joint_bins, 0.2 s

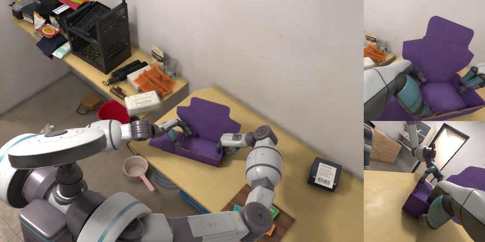R joints 72 38 -68 64 121 -77 -92, 732 -173 937, -1 27 -96, -26 93 26, 0, tips 22 43 153, 25 69 153, 9 57 76. L joints 40 35 -48 112 18 -53 92, 681 5 951, 21 -68 -70, -95 -30 0, 68, tips 22 -14 153, 30 -104 155, 6 -101 154. Torso joints 550. Base. Camera -293 -599 2486, 53 34 -77, 57 -82 3

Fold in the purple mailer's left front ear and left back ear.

128 128 128 128 128 128 128 0 128 128 128 128 128 128 128 128 128 126 134 130 131 131 131 128 177 128 129 128 128 128 128 128 127 128 128 128 128 128
